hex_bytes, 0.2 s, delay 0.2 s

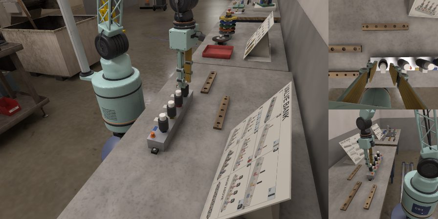R 66 443 838, 0 100 0, -52 0 -86, 50. Base. Camera 582, -4 59 81, 100 7 0

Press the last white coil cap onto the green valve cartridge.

7E8802608800800800B77800800800
